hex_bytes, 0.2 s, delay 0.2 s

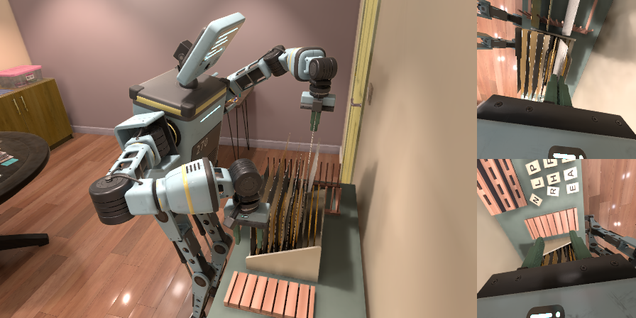R -2 610 622, 1 100 1, -96 1 27, 50. L 248 460 1017, -6 100 3, 96 6 -27, 2. Base. Camera 1686, -2 49 87, 100 5 0

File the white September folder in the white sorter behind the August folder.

8008008008008008008B68097E2886800800800FFF800800800
